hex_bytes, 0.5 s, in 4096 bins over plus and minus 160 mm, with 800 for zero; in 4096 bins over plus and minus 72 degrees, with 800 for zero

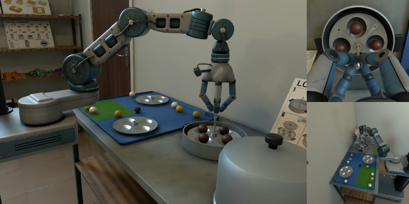R 224 272 836, 1 100 -1, 24 0 97, 12, tips 0 -16 157, 16 0 157, 0 15 157, -15 0 157. Base. Camera 1243, 0 29 96, 100 -1 0

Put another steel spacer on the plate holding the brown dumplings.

804804B327FA808807FFA800800800800800800800800800800800800800800800
